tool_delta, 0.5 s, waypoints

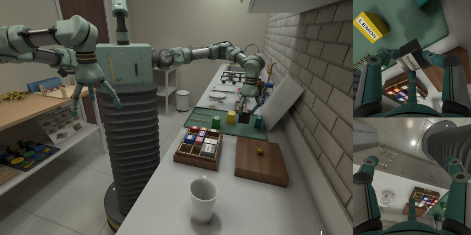R -290 249 603, 0 100 0, 49 0 87, 142, tips 0 -82 146, 71 41 146, -71 41 146. L 377 392 889, 0 100 -1, 94 0 -35, 53, tips 0 32 146, 31 -17 146, -31 -17 146. Base. Camera 533, 1 44 90, 100 -1 0

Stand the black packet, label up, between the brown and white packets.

R500499500500500500499t500500500i500500500m500500500 L321388476501500497485t500492497i485506495m515505495 B500500500
